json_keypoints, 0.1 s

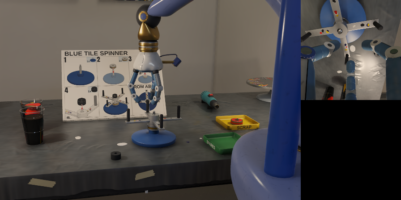R 399 392 151, 1 0 -100, -91 41 -1, 45, tips 0 -30 147, 26 15 146, -26 15 146. Base. Camera -597 384 395, 97 0 -24, 0 -100 1
{"arm": {"points": [397.8, 392.5, 271.3, 428.1, 378.6, 151.6, 369.3, 405.2, 151.0], "thumb": [0.0, -30.4, 146.8], "index": [26.2, 15.3, 146.4], "middle": [-26.3, 14.8, 146.4]}, "base": [0.0, 0.0, 0.000]}

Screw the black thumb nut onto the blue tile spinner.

{"arm": {"points": [355.9, 422.7, 270.8, 386.2, 408.6, 151.1, 327.0, 435.3, 150.6], "thumb": [0.0, -30.1, 146.8], "index": [25.8, 15.2, 146.4], "middle": [-26.0, 14.8, 146.3]}}
